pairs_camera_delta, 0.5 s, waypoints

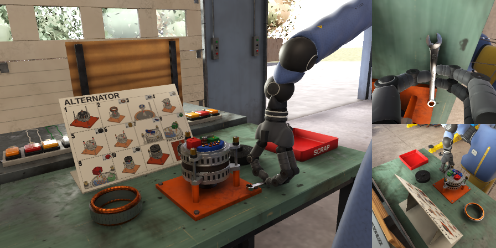R 236 164 786, -5 98 18, 59 18 -79, 6, tips 0 -17 158, 15 12 160, -15 12 160. Base. Camera 1207, -6 -96 -26

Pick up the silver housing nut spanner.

position x=+1 y=+4 z=+1 rotation rx=-1.8 ry=+0.4 rz=-1.1 grip=+3 thumb thumb_x=+0 thumb_y=-2 thumb_z=+0 index index_x=+0 index_y=+2 index_z=+0 middle middle_x=+0 middle_y=+2 middle_z=+0 | base forward=+0 left=+0 turn_left=+0.0
